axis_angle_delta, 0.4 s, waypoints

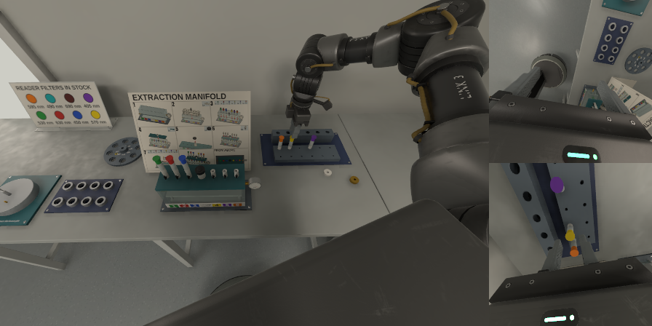R 563 -407 118, 0 0 -100, -94 34 0, 33. L 420 418 381, -1 0 -100, 92 -39 0, 110. Base. Head -21 52. Camera 121 -29 621, 57 -22 -79, -36 -93 0

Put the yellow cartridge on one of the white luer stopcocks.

right position: 0.0 0.0 -4.2; rotation: -0.89 0.06 0.45 0.1
left position: 0.0 0.1 -0.1
base: 0.0 0.0 0.0
head: 0.1 0.0
